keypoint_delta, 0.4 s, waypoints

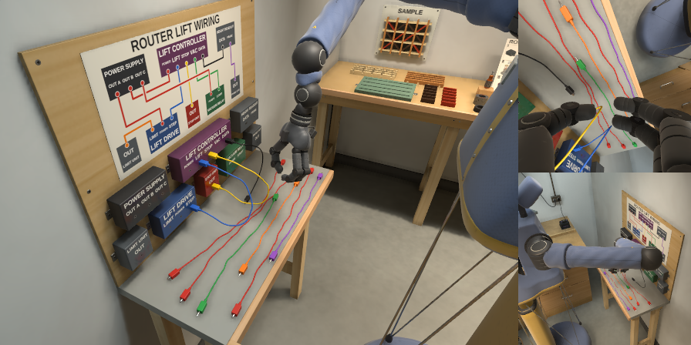R 73 607 833, -23 96 -15, 54 0 -84, 24, tips 0 -24 158, 15 23 160, -15 23 160. Base. Camera 768, 0 58 81, 100 0 0

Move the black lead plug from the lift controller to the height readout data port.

R430421572496496522455491508t500500501i500500500m500500500 B500500500
